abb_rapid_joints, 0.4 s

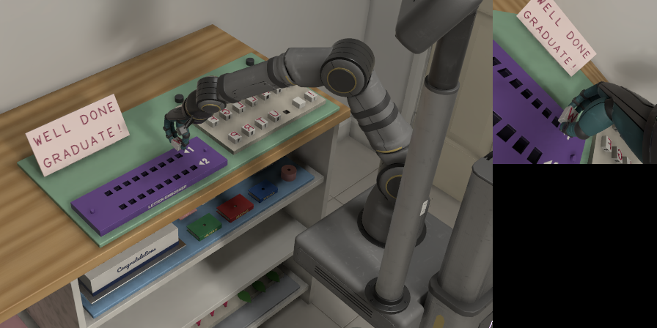R joints -33 26 -6 98 -32 26 52, 536 219 72, 0 0 -100, 100 3 0, 24, tips 13 20 104, 18 56 105, 4 57 105. Torso joints 523. Base. Camera -519 987 1146, 55 -51 -66, -66 -75 3
MoveAbsJ [-33.4,26.3,-5.9,97.6,-31.6,26.3,52.1], vmax, fine, tool0;
g_MoveTo 24.0;
Set_thumb [13.0,20.1,104.4];
Set_index [18.3,56.5,104.9];
Set_middle [3.5,57.0,104.9];
Set_torso [523.4];
Set_base [0.0,0.0,0.0];

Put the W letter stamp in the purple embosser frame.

MoveAbsJ [-33.7,26.5,-6.0,97.5,-31.8,26.1,52.5], vmax, fine, tool0;
g_MoveTo 9.3;
Set_thumb [13.8,28.1,102.7];
Set_index [18.0,51.1,103.5];
Set_middle [3.5,54.5,104.2];
Set_base [0.0,-0.1,0.0];
